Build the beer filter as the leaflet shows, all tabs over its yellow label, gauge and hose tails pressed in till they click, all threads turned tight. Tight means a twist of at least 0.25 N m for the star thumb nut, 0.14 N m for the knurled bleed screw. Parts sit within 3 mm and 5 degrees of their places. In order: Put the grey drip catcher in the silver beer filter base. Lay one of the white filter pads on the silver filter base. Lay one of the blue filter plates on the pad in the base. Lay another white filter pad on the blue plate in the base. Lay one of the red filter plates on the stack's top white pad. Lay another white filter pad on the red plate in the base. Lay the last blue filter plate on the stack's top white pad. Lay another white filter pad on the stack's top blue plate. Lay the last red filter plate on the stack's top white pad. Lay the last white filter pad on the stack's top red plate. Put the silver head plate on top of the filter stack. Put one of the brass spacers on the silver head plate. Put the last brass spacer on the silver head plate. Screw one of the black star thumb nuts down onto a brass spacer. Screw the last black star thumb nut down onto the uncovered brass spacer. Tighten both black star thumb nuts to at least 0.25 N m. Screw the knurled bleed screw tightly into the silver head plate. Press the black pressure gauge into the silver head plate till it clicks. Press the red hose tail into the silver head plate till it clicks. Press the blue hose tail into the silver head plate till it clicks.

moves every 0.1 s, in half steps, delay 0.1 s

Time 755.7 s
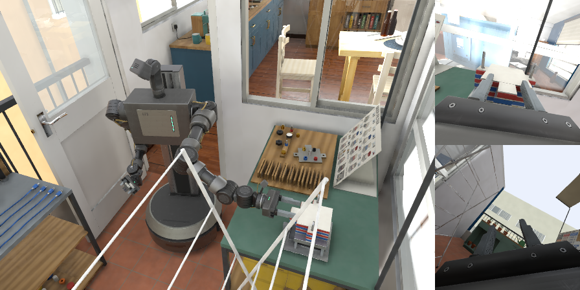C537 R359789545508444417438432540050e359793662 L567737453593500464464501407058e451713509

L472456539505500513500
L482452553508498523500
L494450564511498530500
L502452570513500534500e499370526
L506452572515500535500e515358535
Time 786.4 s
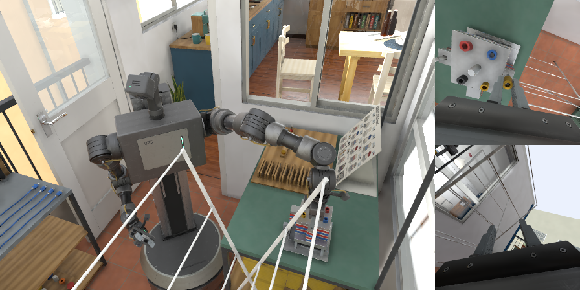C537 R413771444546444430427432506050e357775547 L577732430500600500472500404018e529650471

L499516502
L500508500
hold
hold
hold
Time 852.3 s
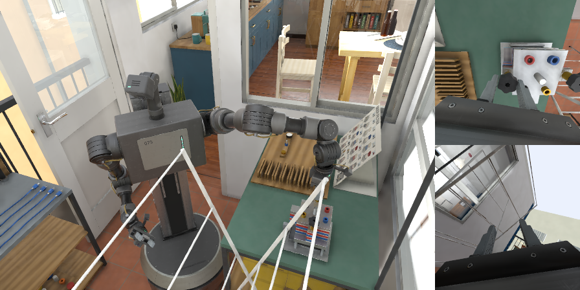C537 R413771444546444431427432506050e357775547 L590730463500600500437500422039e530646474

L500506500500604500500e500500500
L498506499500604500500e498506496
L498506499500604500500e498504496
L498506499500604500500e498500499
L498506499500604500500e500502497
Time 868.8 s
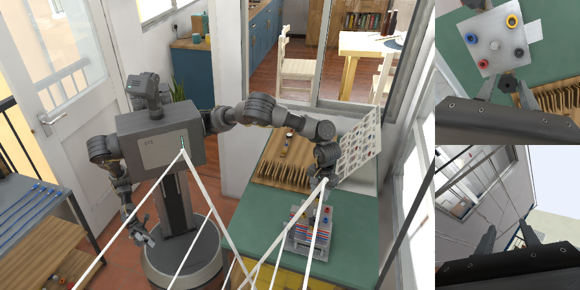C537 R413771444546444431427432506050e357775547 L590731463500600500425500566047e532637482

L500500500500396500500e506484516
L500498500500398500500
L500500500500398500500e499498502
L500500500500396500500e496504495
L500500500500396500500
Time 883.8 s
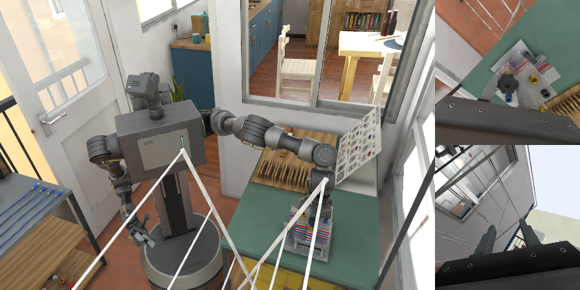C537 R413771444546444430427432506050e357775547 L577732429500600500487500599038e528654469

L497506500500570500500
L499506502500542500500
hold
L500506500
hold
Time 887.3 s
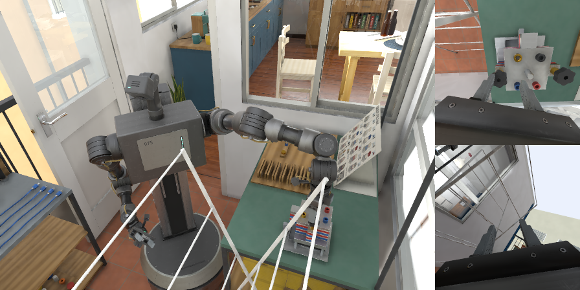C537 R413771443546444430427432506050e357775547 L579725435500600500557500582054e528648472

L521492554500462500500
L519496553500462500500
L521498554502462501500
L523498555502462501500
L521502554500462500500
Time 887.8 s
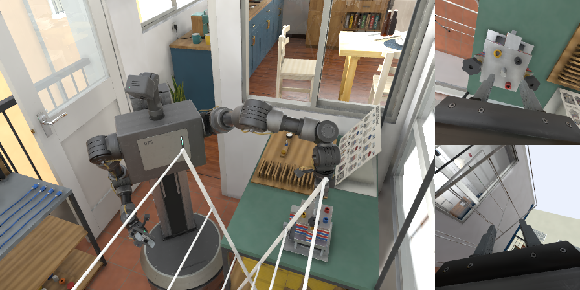C537 R413771444546444431427432506050e357775547 L586723452500600500521500598054e528642476

L519508550500464500500
L516514540501466498500
L513522534501470498500
L508528523500480500500
L507528515500488500500
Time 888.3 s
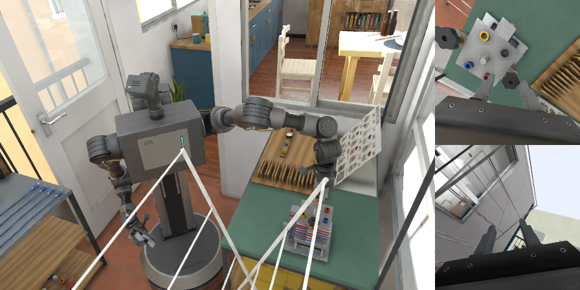C537 R413771444546444431427432506050e357775547 L589727462500600500494500600054e529641477

L503522507500494500500
L500514503500496500493
L500508500500482500500
L500504500500460500500
L500500500500432500500
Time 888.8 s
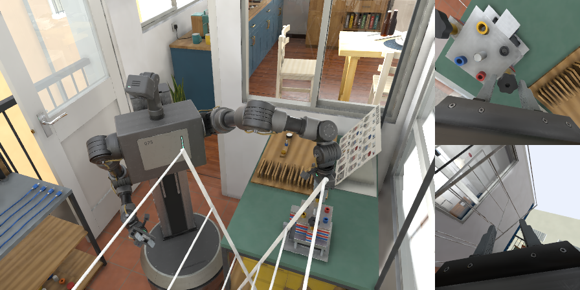C537 R413771444546444430427432506050e357775547 L590731463500600500480500598047e530644476

L500500500500408500500e503478517
L500498500500396500500
L500498500500394500500
L498500499500410500500
L498500499500430500460
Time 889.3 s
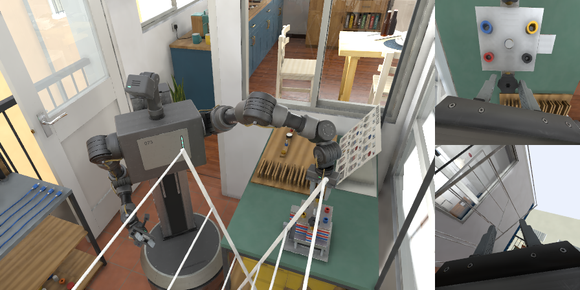C537 R413771444546444431427432506050e357775547 L590731463500600500412500548047e531639480

L500500500500466500460
L500500500500506500460e500496503
L500500500500538500460e498504496
L502500501500554500500
L502500501501542498500
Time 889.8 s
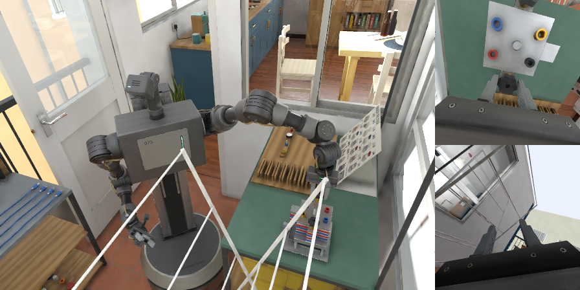C537 R413771444546444431427432506050e357775547 L590731463500600500412500547039e532638481

L502500501501520498500
hold
hold
L500500500500530500500
L500502500500558500500
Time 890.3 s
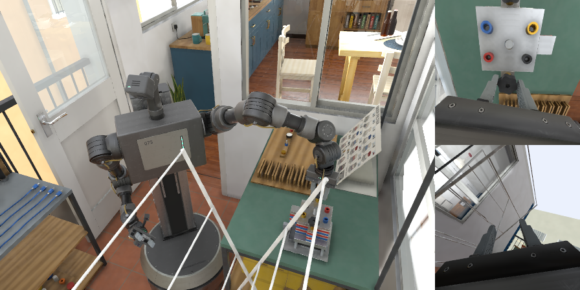C537 R413771444546444430427432506050e357775547 L590731463500600500417500556039e531639480

L500504500500578500500e499516487
L502504501500588500500
L502506501500584500500
L500506500500570500500
L500508500501542498500
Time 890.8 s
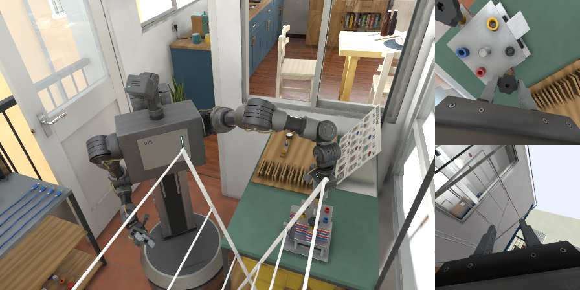C537 R413771444546444430427432506050e357775547 L590731463500600499472500596039e531643477

L500506500501518498500
hold
hold
L500508500502530501500
L500508500502558501500
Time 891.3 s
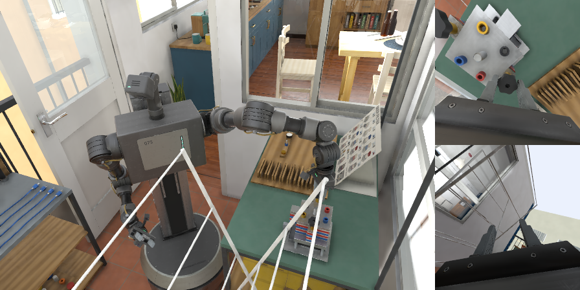C537 R413771444546444431427432506050e357775547 L590732463501600500486500599039e530644476

L500508500502568501500e503514492
L500508500502564501500
L500506500500540500500
L500506500500516500500
hold
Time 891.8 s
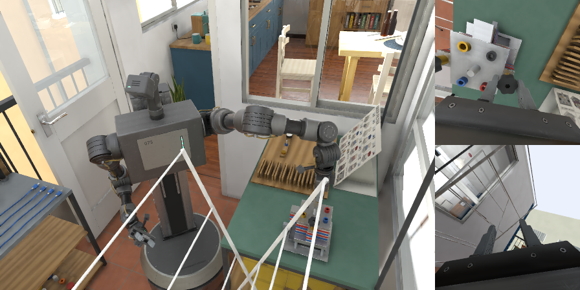C537 R413771444546444431427432506050e357775547 L590732463500600500531500595038e530647474

hold
hold
hold
L500506500502530501500
L500508500502556501500
L500508500500568500500
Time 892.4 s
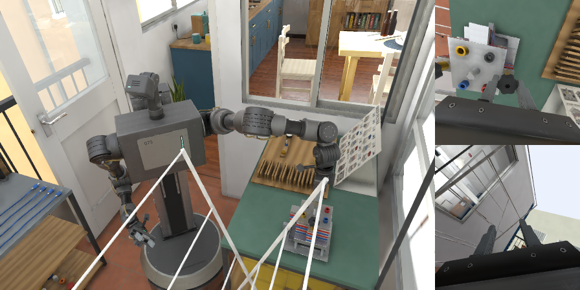C537 R413771444546444431427432506050e357775547 L590732463501600500549500587038e530648473

L500508500502564501500e502508497
L500508500502542501500e503500502
hold
hold
hold
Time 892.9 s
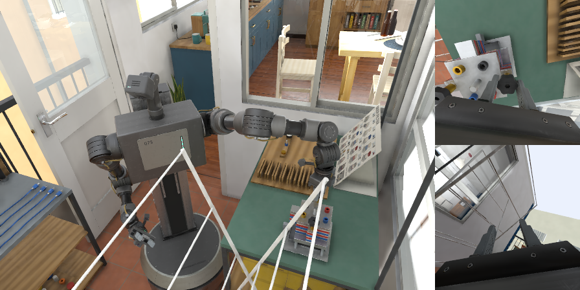C537 R413771444546444431427432506050e357775547 L590732463501600500572500569038e530648473

hold
L500508500500500500510
L500506500500484500509
L501504498500462500500
L500498500500438500500
L499496502500418500500
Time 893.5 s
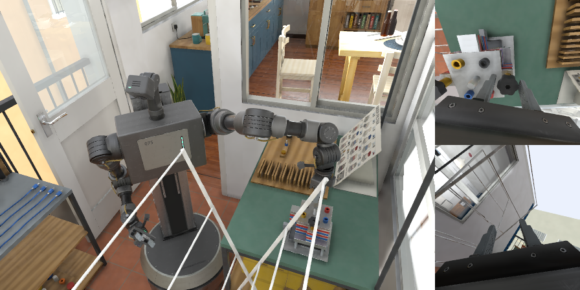C537 R413771444546444430427432506050e357775547 L590733463501600500551500586048e530648473

L500496500499408502500e506476516
L501496498500406500500
L500496500500408500500
L500496500500408500500e503476520
L499496502500408500500
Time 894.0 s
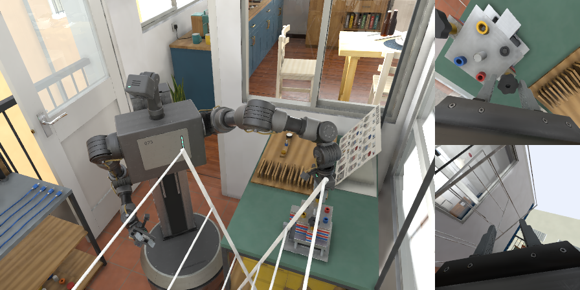C537 R413771444546444430427432506050e357775547 L590732463500600500468500595047e531642478

L499496502500410500500
L500498500500422500500
L501500498500442500460
L500500500500474500460
L500500500500502500460
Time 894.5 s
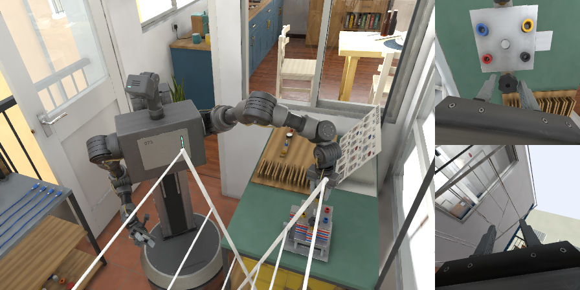C537 R413771444546444431427432506050e357775547 L590731463500600500420500560047e532638481

L500500500498520499500
L501500498500526500490
L500500500500520500490
L500500500500510500490
hold
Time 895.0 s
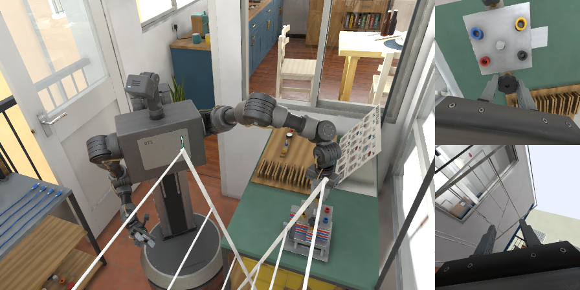C537 R413771444546444430427432506050e357775547 L590731463500600500428500570038e531639480

hold
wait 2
L502502501500530500500e498502499
L502502501500556500500
L502504501500566500500
L500506497500566500500
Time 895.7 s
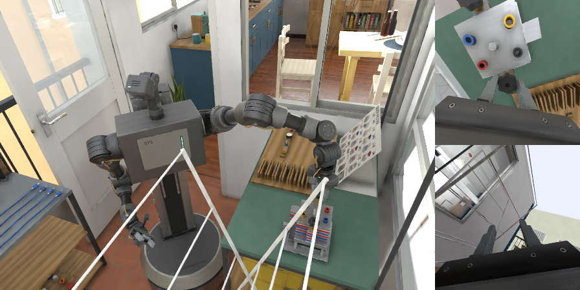C537 R413771444546444431427432506050e357775547 L590731463500600500447500585039e531640480

L498504499501544498500
L498504499
hold
hold
L500504500499502502500
L500504500499516502500
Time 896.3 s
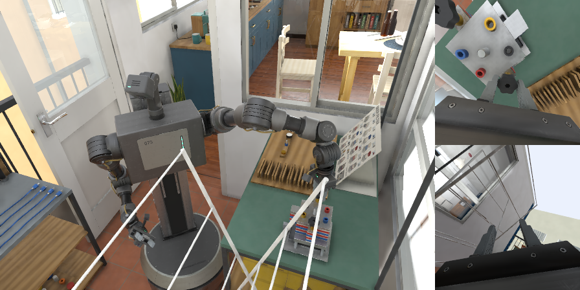C537 R413771444546444431427432506050e357775547 L590732463501600500470500595039e530642477

L500504500500542500500
L500506500500560500500
L498506499500566500500e501512491
L498504499500556500500
L500504500500530500500
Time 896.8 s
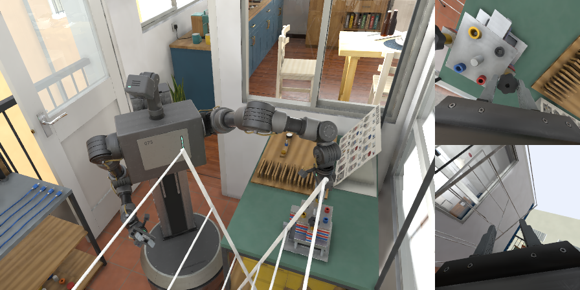C537 R413771444546444430427432506050e357775547 L590732463500600500506500600040e530644476

hold
hold
L500504500500502500515
hold
hold
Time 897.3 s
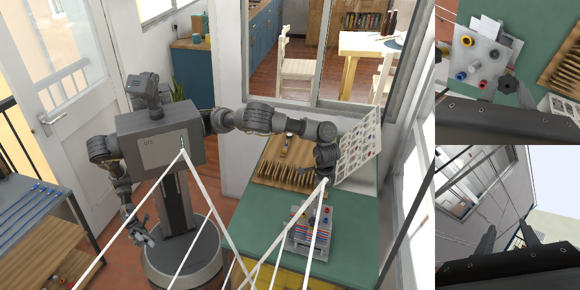C537 R413771444546444431427432506050e357775547 L590732463500600500519500598051e530645475

hold
L500496500
L500492500
L500486497
L497476493500494500500
